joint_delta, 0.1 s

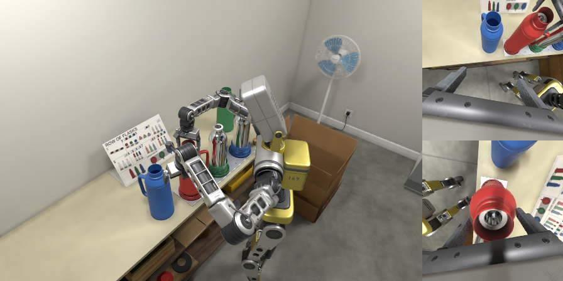R joints 102 26 -86 90 -79 100 -15, 455 -85 1138, 0 0 -100, 99 -16 0, 98. L joints 138 64 -103 105 -59 89 -5, 405 245 1279, 27 -32 -91, -77 -64 0, 110. Torso joints 481. Base. Camera 146 980 2106, 13 -75 -64, -98 -18 0

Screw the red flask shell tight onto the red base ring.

R500499500498500500502500 B500500500
